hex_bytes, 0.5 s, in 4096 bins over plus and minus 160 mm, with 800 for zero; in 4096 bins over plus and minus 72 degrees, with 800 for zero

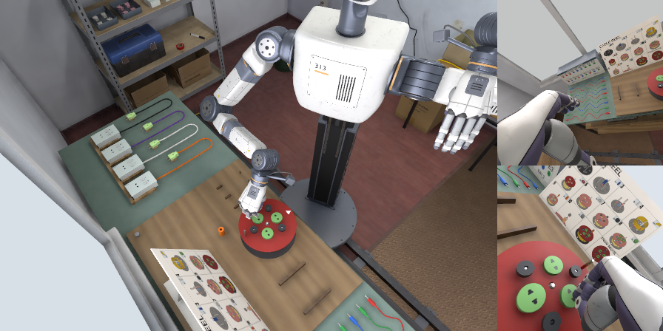R -43 1063 548, 0 100 0, -51 0 -86, 0, tips 21 44 81, 17 49 125, 6 43 75, -10 40 66, -23 39 59. L 421 608 524, 0 100 0, 46 0 89, 96, tips 15 12 123, 21 -106 124, 4 -106 125, -13 -107 122, -28 -104 102. Base. Camera 1177, -5 81 58, 100 7 0

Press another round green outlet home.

7EA7FB906800800800FFF800800800800800800800800800800800800800800800800800800800800800000800800800800800800800800800800800800800800800800800800
